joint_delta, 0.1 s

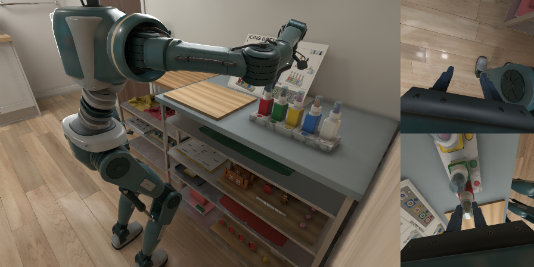R joints 84 68 -76 84 -80 94 108, 478 -397 1005, 1 25 -97, -100 3 -1, 23. L joints 26 40 -117 73 -162 28 -86, 143 290 461, -1 -1 -100, -1 -100 1, 61. Torso joints 395. Base. Camera -311 -790 1309, 61 59 -53, 70 -71 1

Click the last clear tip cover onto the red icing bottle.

R503498500500500508504490 L501502500505499502500500 T499 B500500500
